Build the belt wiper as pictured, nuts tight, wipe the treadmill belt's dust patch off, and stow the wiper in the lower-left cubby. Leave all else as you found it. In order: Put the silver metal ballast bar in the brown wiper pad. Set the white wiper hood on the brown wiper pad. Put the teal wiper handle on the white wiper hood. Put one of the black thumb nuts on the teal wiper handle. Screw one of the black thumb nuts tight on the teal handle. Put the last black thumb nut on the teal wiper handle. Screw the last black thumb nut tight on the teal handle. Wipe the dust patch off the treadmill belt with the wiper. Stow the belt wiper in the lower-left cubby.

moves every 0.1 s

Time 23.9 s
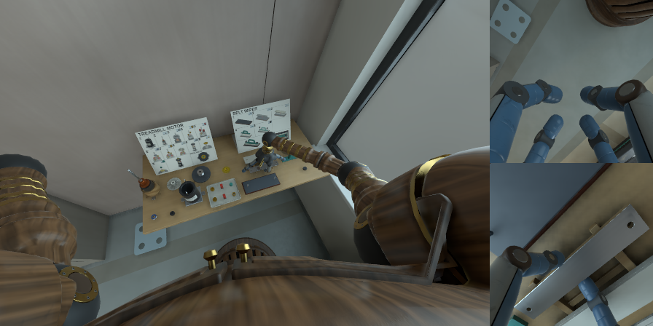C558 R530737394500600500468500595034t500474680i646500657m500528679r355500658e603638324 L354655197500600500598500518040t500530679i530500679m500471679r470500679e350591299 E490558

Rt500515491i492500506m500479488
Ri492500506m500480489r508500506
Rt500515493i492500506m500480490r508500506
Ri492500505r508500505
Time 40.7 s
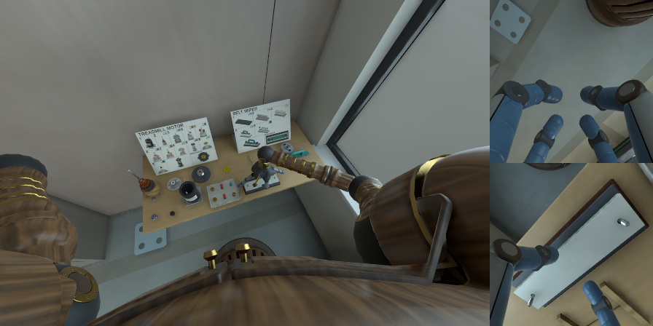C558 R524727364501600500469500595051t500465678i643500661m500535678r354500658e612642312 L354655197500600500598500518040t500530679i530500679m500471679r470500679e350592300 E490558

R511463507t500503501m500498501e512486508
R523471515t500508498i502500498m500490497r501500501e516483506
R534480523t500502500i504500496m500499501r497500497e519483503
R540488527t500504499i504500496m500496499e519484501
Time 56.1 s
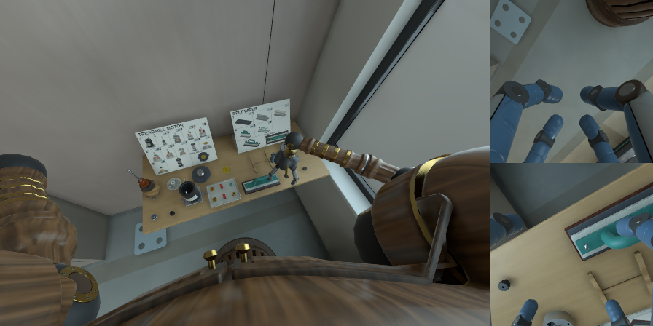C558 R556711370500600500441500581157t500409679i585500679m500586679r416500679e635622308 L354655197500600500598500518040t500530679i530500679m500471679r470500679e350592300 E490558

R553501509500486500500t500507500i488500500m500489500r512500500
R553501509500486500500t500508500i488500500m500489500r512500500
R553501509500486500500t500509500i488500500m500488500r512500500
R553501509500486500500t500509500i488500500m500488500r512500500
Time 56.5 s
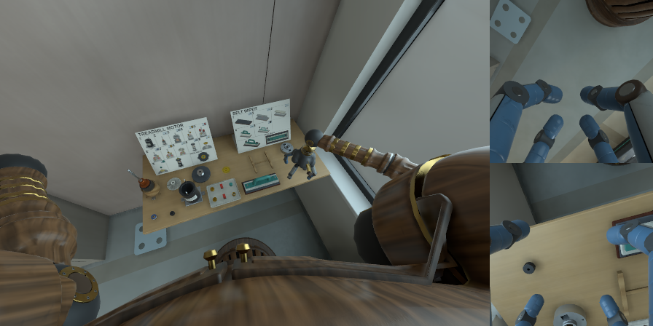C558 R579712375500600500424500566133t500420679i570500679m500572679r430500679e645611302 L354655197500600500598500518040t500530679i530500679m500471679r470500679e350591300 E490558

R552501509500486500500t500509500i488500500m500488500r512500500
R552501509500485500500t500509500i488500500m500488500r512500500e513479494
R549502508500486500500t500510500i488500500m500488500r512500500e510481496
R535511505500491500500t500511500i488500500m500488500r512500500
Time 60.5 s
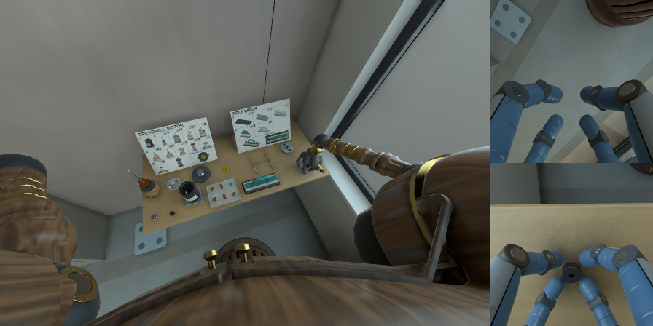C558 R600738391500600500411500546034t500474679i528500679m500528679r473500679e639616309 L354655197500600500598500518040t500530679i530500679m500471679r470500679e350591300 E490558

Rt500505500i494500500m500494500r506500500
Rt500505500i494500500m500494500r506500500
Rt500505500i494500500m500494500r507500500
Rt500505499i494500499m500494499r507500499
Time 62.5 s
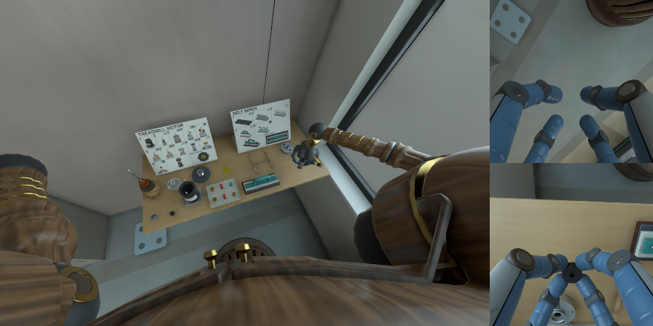C558 R581712384500600500409500540022t500480678i521500679m500521679r480500679e645605309 L354655197500600500598500518040t500530679i530500679m500471679r470500679e350592300 E490558

R453500482500495500500e488506515
R454500482500496501500e487508515
R453500482500496501500
R454500482500496500500
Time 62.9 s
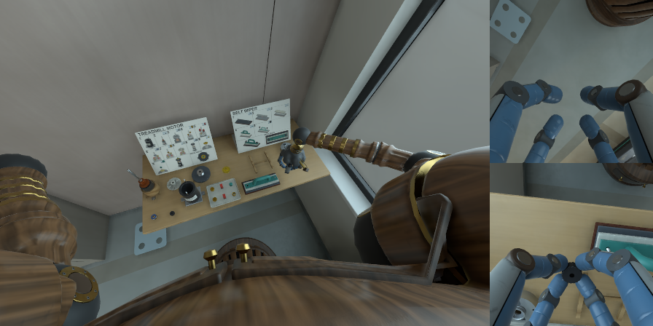C558 R560712376500600500406500534022t500480678i521500679m500521679r480500679e640608315 L354654197500600500598500518040t500530679i530500679m500471679r470500679e350591300 E490558

R457503483499496500500
R463508486499496500500
R475515490500497501500
R489522495
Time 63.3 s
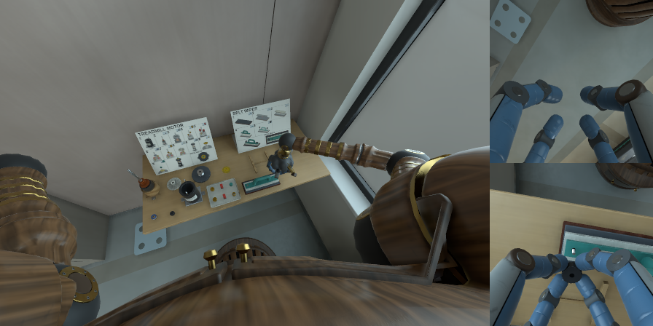C558 R547717371500600500404500529022t500480678i521500679m500521679r480500679e632614320 L354655197500600500598500518040t500530679i530500679m500471679r470500679e350591300 E490558

R497525497
R501523498e493508501
R501513499r514499492e495503502
Re498501501
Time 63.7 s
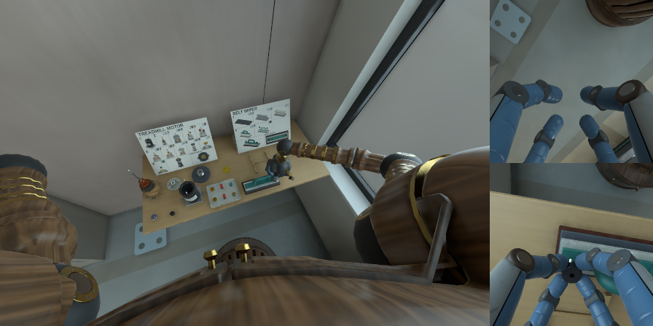C558 R546725371500600500404500529022t500480678i521500679m500521679r480500679e629618320 L354655197500600500598500518040t500530679i530500679m500471679r470500679e350592299 E490558

hold
hold
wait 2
R501502500
R501504500
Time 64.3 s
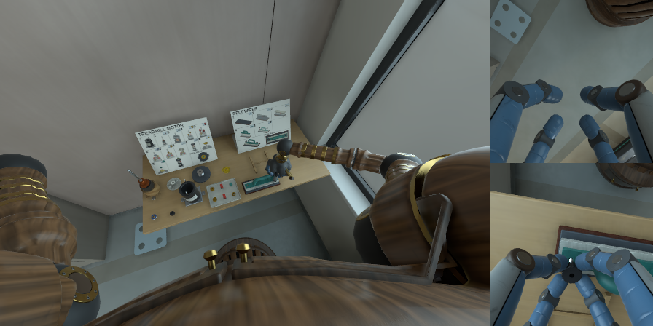C558 R546725371500600500404500529022t500480678i521500679m500521679r480500679e629618320 L354655197500600500598500518040t500530679i530500679m500471679r470500679e350591300 E490558

R501504500
R501504499
R501505499
R501506499
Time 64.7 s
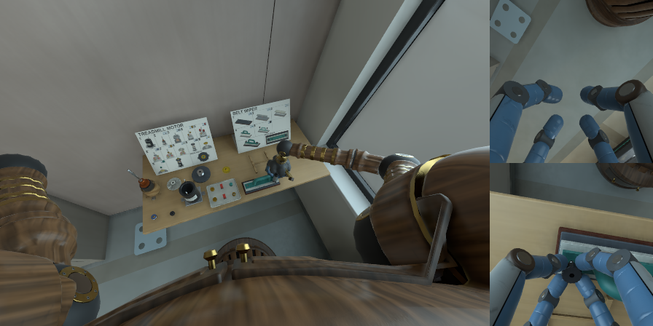C558 R546728371500600500404500529022t500480678i521500679m500521679r480500679e629619320 L354655197500600500598500518040t500530679i530500679m500471679r470500679e350591300 E490558

R501505499500502500500
R500503499500504500500
R501501500501509500500
R501501500501513500500
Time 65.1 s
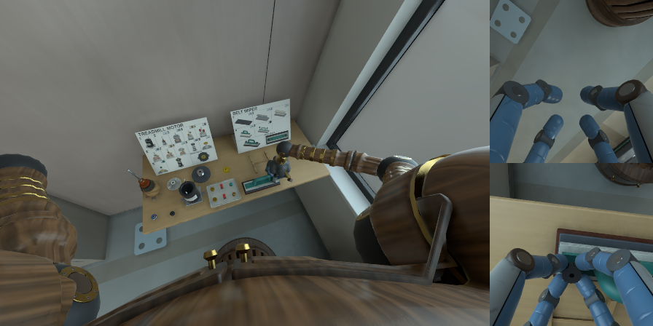C558 R546729371500600500407500536021t500480678i521499678m501521679r480500678e628621318 L354655197500600500598500518040t500530679i530500679m500471679r470500679e350591300 E490558

R501500499500515500500
R501500499500515500500
R501501500500513500500t501509495i485503492m498485492r514499493
R501500500500511500500
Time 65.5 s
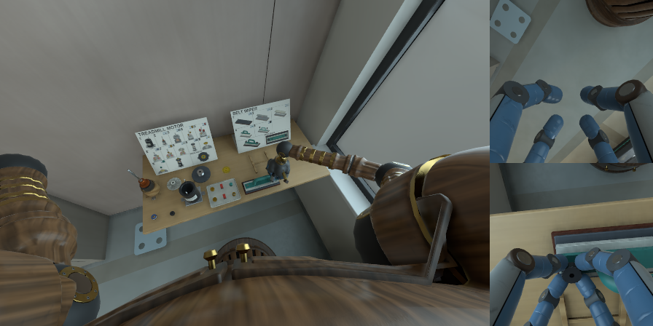C558 R546729371500600500417500555021t500480678i521499678m501521678r480500678e628625315 L354655197500600500598500518040t500530679i530500679m500471679r470500679e350591300 E490558

R501500499500507500500
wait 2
Rt501507497i489502495m499489495r511499495
Rt500502499i496501498m500496498r504500498
Rt500499500i501500500m500501500r499500500
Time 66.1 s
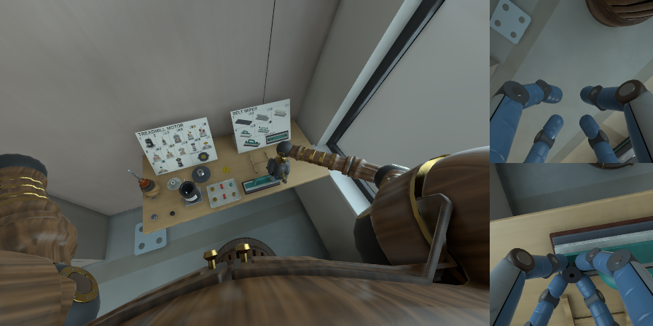C558 R546729371500600500420500560023t500479679i522500679m501522679r479500679e627627314 L354655197500600500598500518040t500530679i530500679m500471679r470500679e350591300 E490558

Rt500499500i501500500m500501500r499500500
Rt500498500i502500500m500502500r498500500
Rt500498500i502500500m500502500r498500500
Rt500496499i503500499m500503499r496500499
Rt500498500r497500500
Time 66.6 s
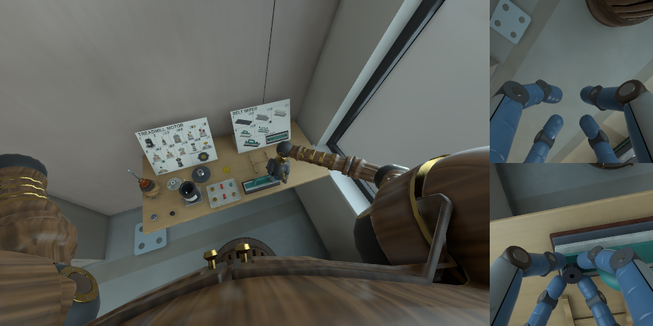C558 R546729371500600500420500560030t500475678i525500678m501525678r476500678e627627314 L354655197500600500598500518040t500530679i530500679m500471679r470500679e350591300 E490558

Rt500498500i502500500r497500500
Rm499502501
hold
Rt500499500
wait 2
R501492499
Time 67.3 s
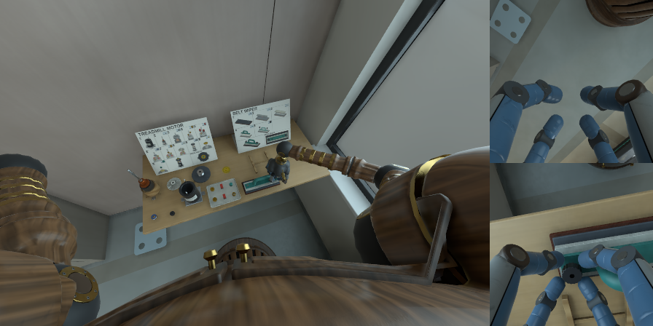C558 R546729371500600500420500560034t500474678i526500679m500527679r474500679e627627314 L354655197500600500598500518040t500530679i530500679m500471679r470500679e350591300 E490558

R501485499500500501500
R501484499499500504500
R501487499498500506500
hold
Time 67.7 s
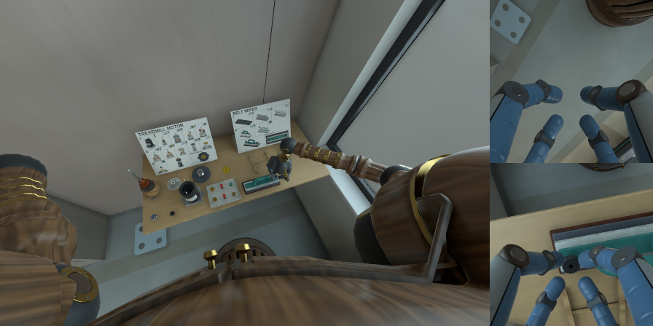C558 R546723371494600498420497560034t500474678i526500679m500527679r474500679e630625312 L354655197500600500598500518040t500530679i530500679m500471679r470500679e350591300 E490558

R501498499499500502500
hold
hold
Rt500502500i498500500m500497499r503500500
Rt500504500i496500500m500494499r505500500
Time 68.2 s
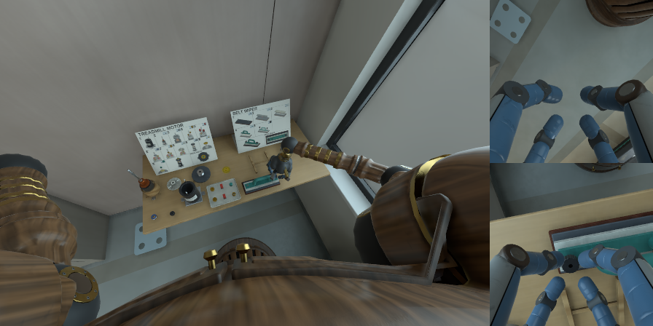C558 R546723371493600497420496560033t500474678i526500679m500527679r474500679e631625311 L354655197500600500598500518040t500530679i530500679m500471679r470500679e350591300 E490558

Ri496500500m500495500
Rt500504500i495500500m500496500r505500500
Rt500504500i495500500m500495500r505500500
Rt500504501i495500500m500495500r505500500
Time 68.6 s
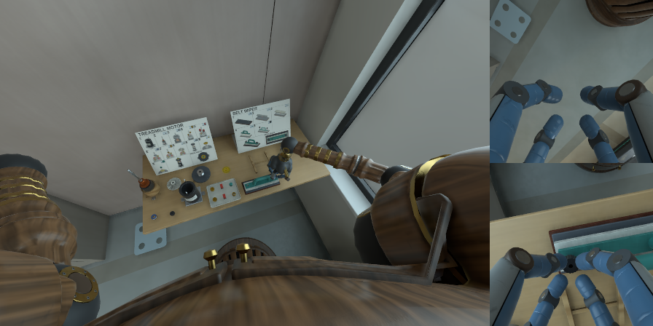C558 R546723371493600497420496560022t500479678i521500679m500521679r480500679e631625312 L354655197500600500598500518040t500530679i530500679m500471679r470500679e350591300 E490558

Rt500504501i495500500m500495500r506500500
Rt500504500i495500500m500495500r506500500
Rt500506500i495500500m500495500r506500500
Rt500506500i495500500m500495500r506500500
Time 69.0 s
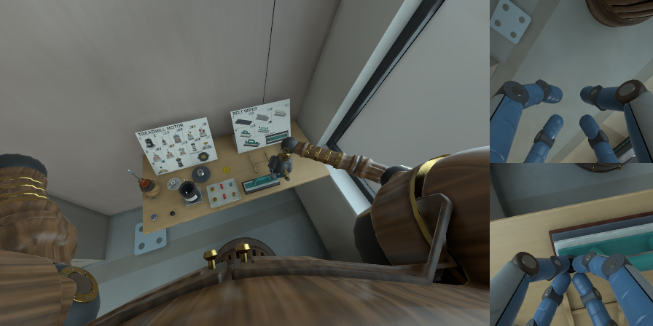C558 R546723371493600497420496560011t500484679i515500679m500515679r486500680e631625312 L354655197500600500598500518040t500530679i530500679m500471679r470500679e350591300 E490558

Rt500505500i494500500m500494500r506500500
Rt500506499i494500499m500494499r507500499
Rt500507499i493500499m500493499
Rt500505498i494500497m500494497r507500496
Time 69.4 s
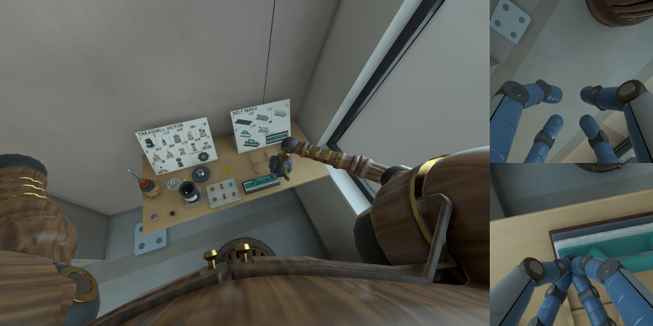C558 R546723371493600497420496560004t500489680i512500680m500512681r489500681e631625312 L354655197500600500598500518040t500530679i530500679m500471679r470500679e350591300 E490558

R500499499501496500500t500506497i492500496m500491496r510500495
R500499499502477500500t500507496i491500495m500490495
R501499500503458501500i491500496e504472524
R501499500503449502500
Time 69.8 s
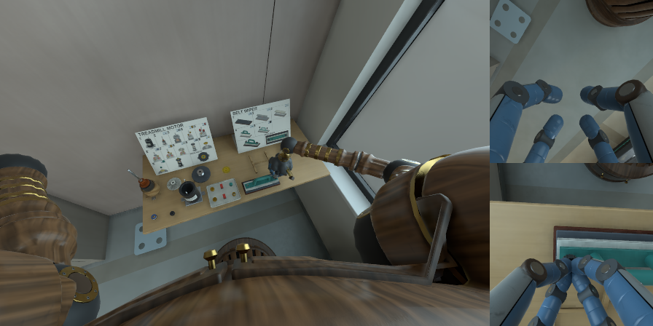C558 R546723371494600498405495530003t500489680i511500680m500512681r490501681e632618317 L354655197500600500598500518040t500530679i530500679m500471679r470500679e350591300 E490558

R501500499503447502500t500506497i492500496m500491495r509500495
R501499499504447501500
R501499499504447501500
R500499499503447502500m500492495e494469525
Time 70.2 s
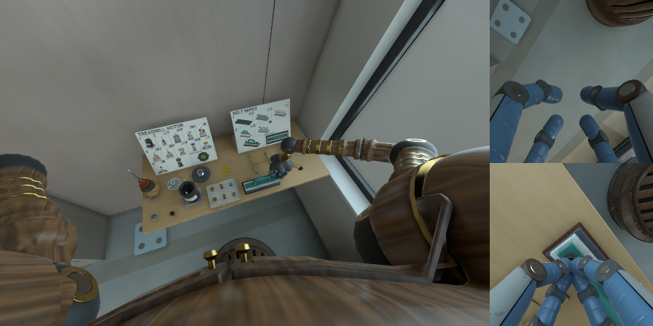C558 R546723371494600498413494451003t500489680i511500681m500512681r490500681e632605327 L354655197500600500598500518040t500530679i530500679m500471679r470500679e350591299 E490558

R500499499503447502500t500505497i492501496
R501499500504448501500m501492496r508501496
R501499499504449501500i493501496m501492496
R501499499503450501500t500505497
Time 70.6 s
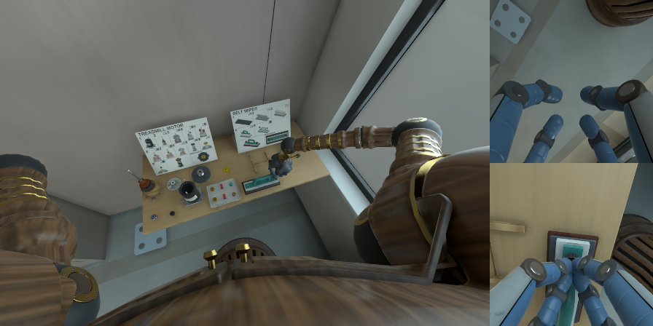C558 R546723371494600498475497403004t500489680i511500680m501512681r490501681e628593336 L354655197500600500598500518040t500530679i530500679m500471679r470500679e350592299 E490558

R501499499503450501500i493500496
R501499499503449501500
R500499499503449502500e483476520
R500499499503450502500
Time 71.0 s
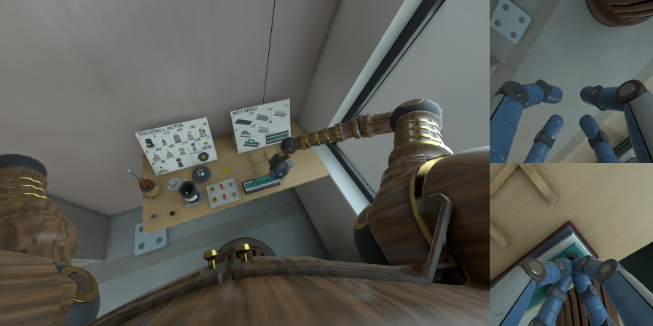C558 R546723371493600498550501414004t500489680i511500680m501512681r490501681e623582345 L354655197500600500598500518040t500530679i530500679m500471679r470500679e350592299 E490558

R501499499503450501500r507501496
R501499499503463501500t500504497i493500496m501492496
R501499499501484501500
Rr507501496
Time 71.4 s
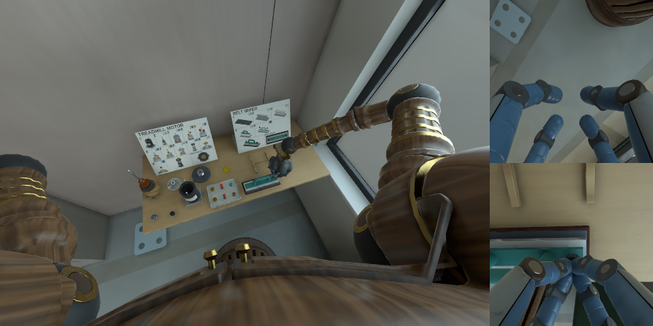C558 R546723371493600498587505451004t500489679i511500680m501512681r490501681e618576349 L354655197500600500598500518040t500530679i530500679m500471679r470500679e350591299 E490558

Rm502493495
hold
R501504500i494500496m502493496
R500512499r506501496
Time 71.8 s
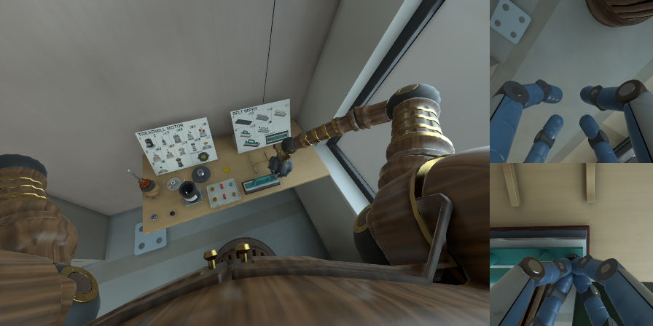C558 R546724371493600498587505451004t500489679i511500680m501512680r490501680e618576349 L354655197500600500598500518040t500530679i530500679m500471679r470500679e350591299 E490558

R500512499499514499500m501493496
R500510499498535499500i494500497m501494497
R500509498497548500500
R500509498497552500500t500504498i495501498r506500497e514530482
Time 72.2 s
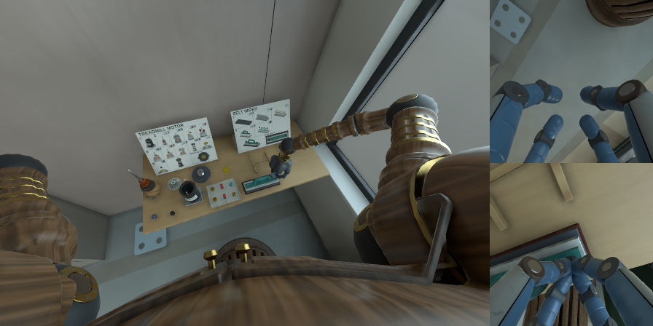C558 R547725372494600498557502418003t500489679i511499679m501511679r490501680e622583346 L354655198500600500598500518040t500530679i530500679m500471679r470500679e350592300 E490558

R500509498496553500500e512530482
R500509498496553500500
R500509498497552500500t500505498i494501498m500493498r507500497
R500509497497552500500m499493497
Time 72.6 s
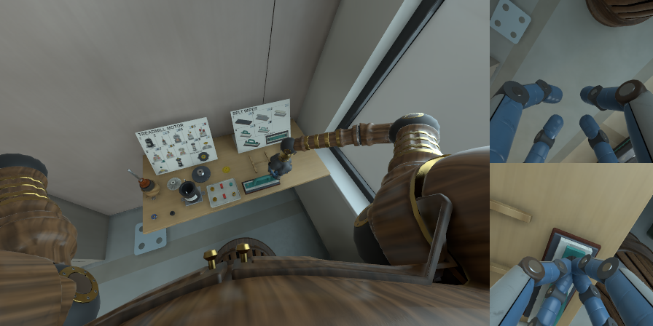C558 R546724372494600498482497402003t500489679i511500679m502512679r490501680e628594337 L354655198500600500598500518040t500530679i530500679m500471679r470500679e350591300 E490558

R500509498496553500500t500505498i493500498m499492497r508499497
R500509498496553499500
R500510498496552499500r508499496e502532479
R500510498496552500500t500506498i493501497
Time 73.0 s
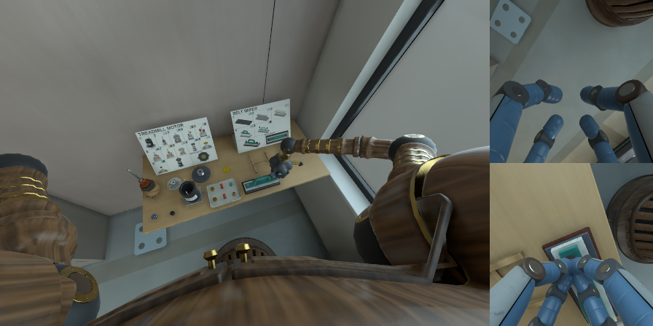C558 R546724372494600498417494444003t500489680i511499680m502512680r491501680e631606328 L354655198500600500598500518040t500530679i530500679m500471679r470500679e350591301 E490558

R500510498496553500500m499491496
R500510497496554499500
R499510497496554499500t500506497i492500496r508498496
R499510498496555500500
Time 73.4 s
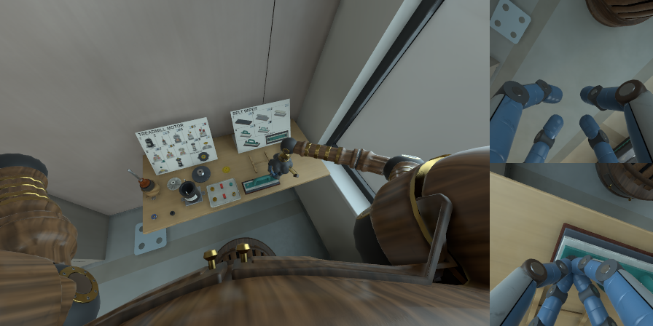C558 R546724372494600498403495522003t500490680i511500680m502512681r491502680e631620317 L354655198500600500598500518040t500530679i530500679m500471679r470500679e350591301 E490558

R500510498496555500500m498490495e490536473
R500510498496555500500e487535474
R500510498496555499500
R500510498496555499500
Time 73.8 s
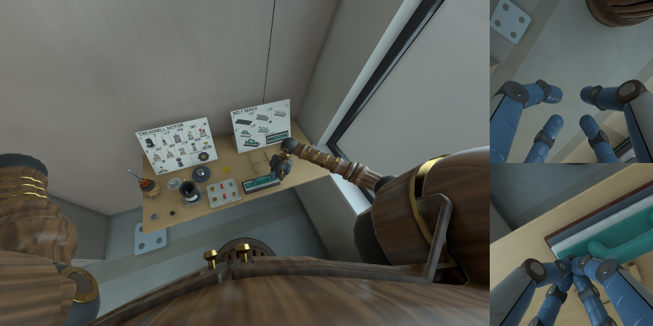C558 R546724372494600498451498587002t500489680i511499680m502511680r491501680e627634305 L354655198500600500598500518040t500530679i530500679m500471679r470500679e350591301 E490558

R500510497496556500500
R500510497496556500500e474535471
R499510498496555499500e471533474
R499510498495555499500e467533475
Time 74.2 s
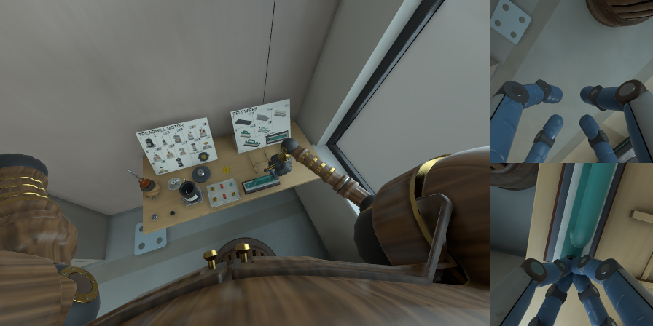C558 R546725372494600499532503595002t500489680i511499680m502511680r491501680e617649293 L354655198500600500598500518040t500530679i530500679m500471679r470500679e350592301 E490558

R500510497495555500500e464532474
R500510497495555499500e461530475
R499510497496555499500e457529476
R499510497496555499500e454527477
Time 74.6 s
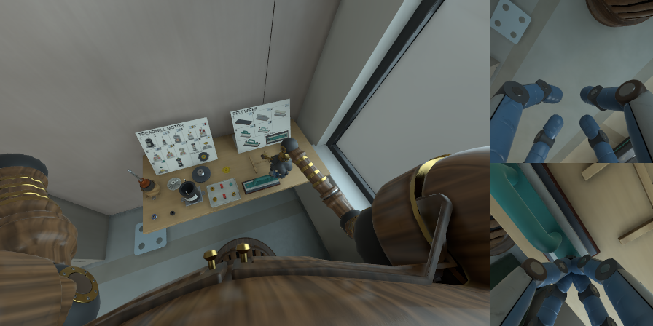C558 R547724372494600499591506540002t500489680i511499680m502511680r491501680e602661282 L354655198500600500598500518040t500530679i530500679m500471679r470500679e350592301 E490558

R499508498496551500500e455522481
R499502498497532500500m498492496r508499496
R499495498499508500500t500506497i492500496m498492496
R500494498501479501500i492500496m497492496
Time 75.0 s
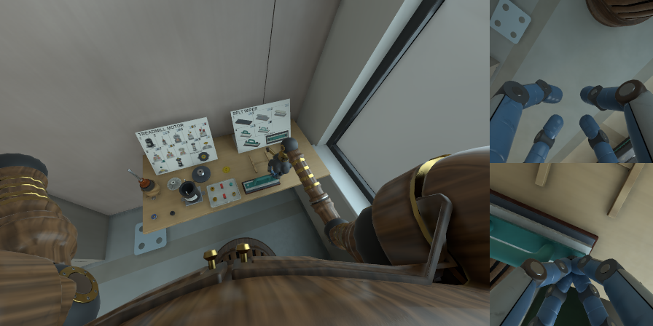C558 R546723371493600498600506494003t500489680i511499680m501511681r490501681e590667277 L354655198500600500598500518040t500530679i530500679m500471679r470500679e351591300 E490558

R502497499503456501500e538481517
R503499499504447501500i493500496
R502499499503446502500r508499496e543473524
R501499499503445502500m498492496
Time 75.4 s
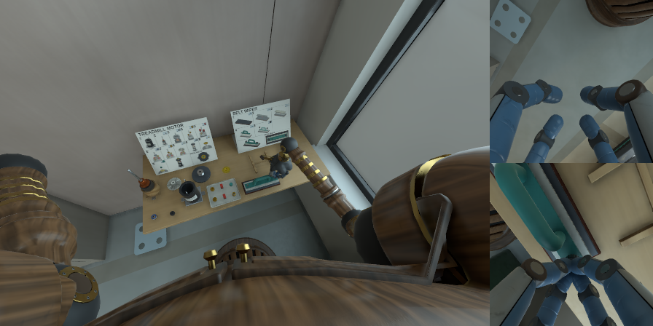C558 R546723371494600498578506563003t500489680i511499680m501512681r490501681e607658285 L354655198500600500598500518040t500530679i530500679m500471679r470500679e350591300 E490558

R501499500503445502500t500505496
R501499500503446502500e532468526
R501499499503446503500i493501496m499493495
R501499499503445503500i494501496
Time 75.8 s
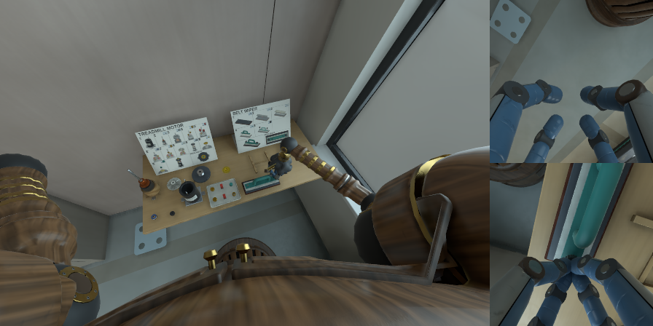C558 R546723371494600498506503600004t500488680i511499680m501511680r490500681e621644296 L354655198500600500598500518040t500530679i530500679m500471679r470500679e350591300 E490558

R501499500504445502500r507499495e522466528
R501499500504446502500m499493496
R501499499503446502500r507499496
R500499499503446502500i494501497
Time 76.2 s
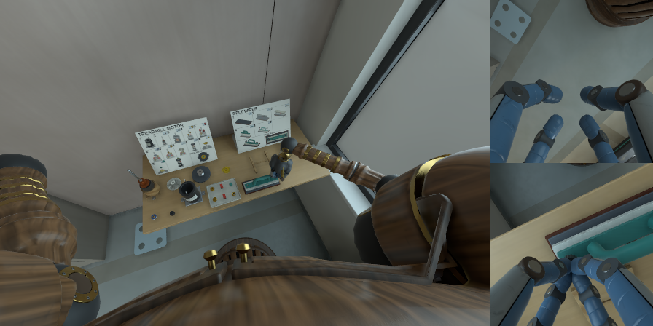C558 R546723371494600498430497571004t500488679i511499679m501512680r490500680e629629308 L354655197500600500598500518040t500530679i530500679m500471679r470500679e350591300 E490558

R500499500503446502500
R501499500503446502500t500505497r507499496e506465529
R501499499504446501500
R501499499504447501500
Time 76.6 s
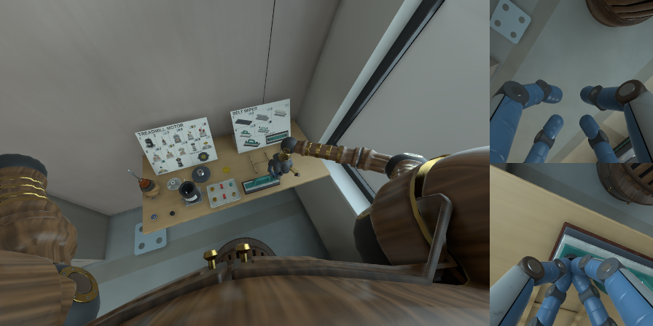C558 R546723371494600498400494495004t500488679i511500679m501512680r490500680e632614320 L354655197500600500598500518040t500530679i530500679m500471679r470500679e350591300 E490558

R501500499503448502500t500504498
R501500499503448502500i495502497m499494497r506500497
R501499499503448501500
R500499499503449501500t500504497i495501497e492471524
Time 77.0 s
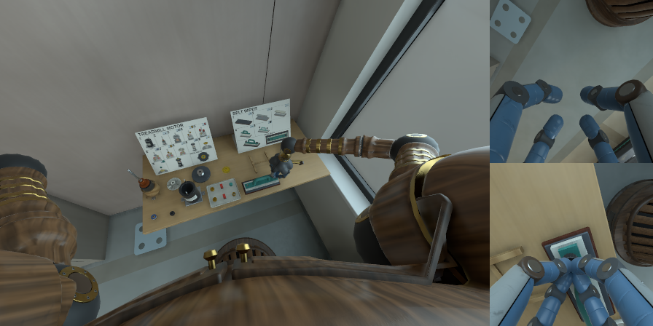C558 R546723371494600498434494425004t500488679i511500679m501512680r490501680e631602329 L354655197500600500598500518040t500530679i530500679m500471679r470500679e350591300 E490558

R500499500503449502500
R501499500504449502500
R501499499504448501500
R501499499503448501500
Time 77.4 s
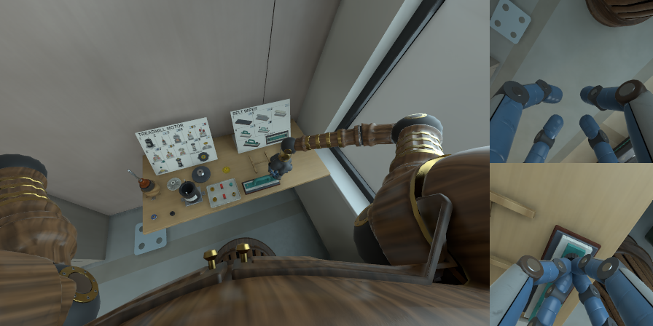C558 R546723371493600498508499400004t500488679i511499679m501512680r490500680e627590338 L354655197500600500598500518040t500530679i530500679m500471679r470500679e350592299 E490558

R501499499503449501500t500501500i498501500m499497499r501499499e486474520
R501499499503449502500
R500499499503448502500m499497499
R501500499503458501500t500503499r502500499
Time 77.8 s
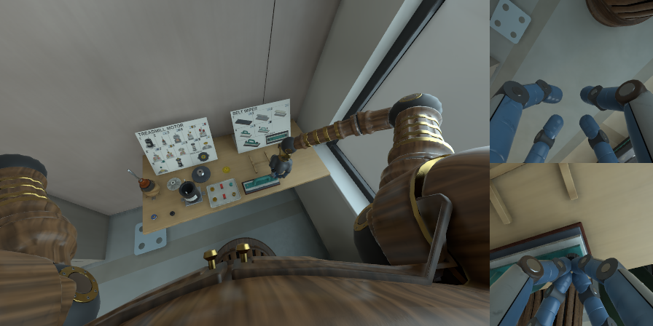C558 R546723371493600498576504436006t500487680i512500680m501512680r489500680e621580346 L354655197500600500598500518040t500530679i530500679m500471679r470500679e350591299 E490558

R501499499502480500500
R501499499500495500500r500500499
Rt500500498i499501498m500499498r501500498
Rt500502497i495501496m500495496r505500496
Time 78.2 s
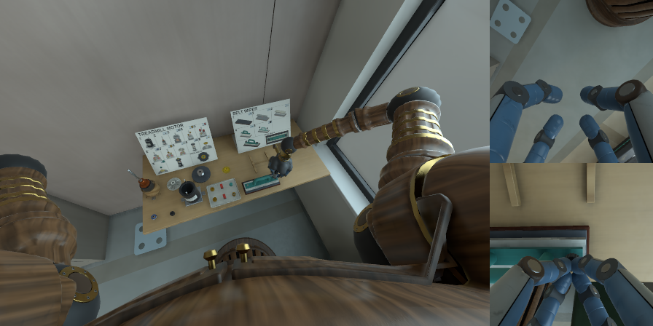C558 R546723371494600498587504451006t500487679i512500680m500513680r488500680e619578348 L354655197500600500598500518040t500530679i530500679m500471679r470500679e350591299 E490558

R501503499
R501511499
R500514499500510500500
R500508498498531500500
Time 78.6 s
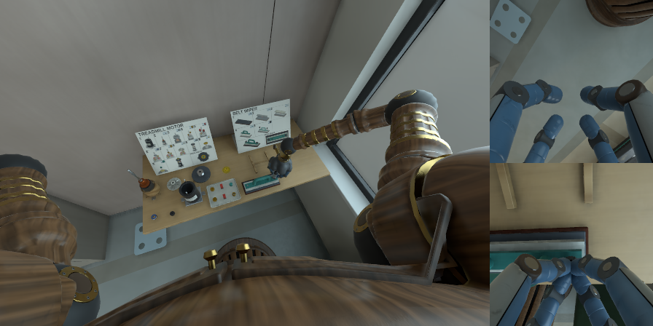C558 R546725372494600498584504446004t500487678i510499678m500511678r489500678e619580348 L354655197500600500598500518040t500530679i530500679m500471679r470500679e350592300 E490558

R500508497497546500500i497501499e512526485
R500508497497551500500i497501499
R500508498496552500500
R499508498496553500500i498501499m500497499
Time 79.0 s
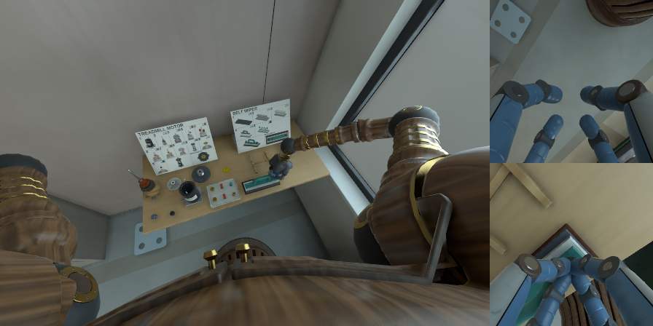C558 R546725372494600498535500406004t500487678i510499678m501511678r489500678e626590341 L354655198500600500598500518040t500530679i530500679m500471679r470500679e350591300 E490558

R499508498497552499500t500502499r503500498
R499508497497552499500m499498498
R500507498497552500500e506531478
R500507498497552500500m499498499e505530478
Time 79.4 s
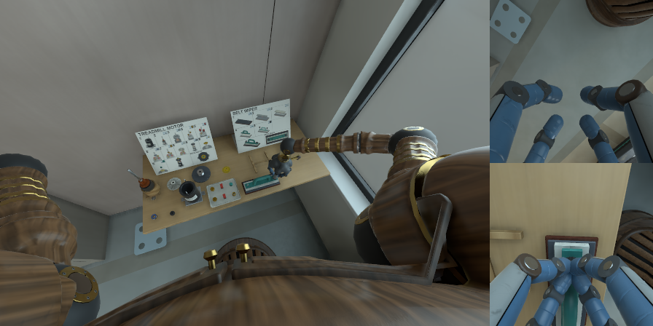C558 R546725372494600498449495414005t500487678i510498677m501512678r489500678e630602332 L354655198500600500598500518040t500530679i530500679m500471679r470500679e350592300 E490558

R500507498496552500500
R500507498496553500500i499501500
R500507498496554499500
R500507498496555499500t500501498i499502499
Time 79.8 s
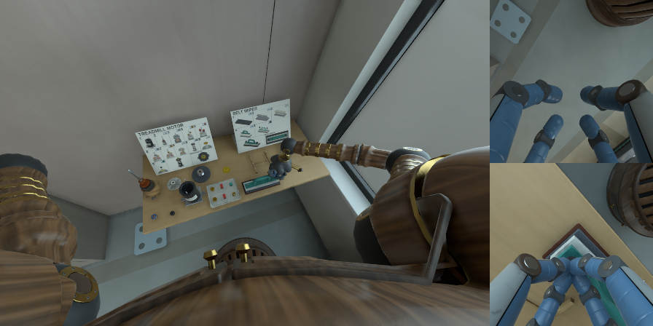C558 R546725372493600498403493477006t500487678i511498677m501512678r490500677e631615321 L354655198500600500598500518040t500530679i530500679m500471679r470500679e350592300 E490558

R500507498496555499500
R500507498497555499500
R500507497496555499500e489534474
R500506497496555499500
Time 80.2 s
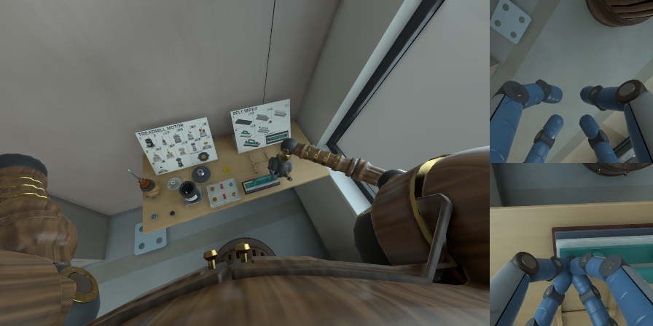C558 R546725372493600498418495557006t500486677i511498677m501511677r490499677e629629309 L354655198500600500598500518040t500530679i530500679m500471679r470500679e350591300 E490558

R500507497496554499500m499498499
R500507497496554499500
R500506497496555499500
R500507498495555499500e473533475
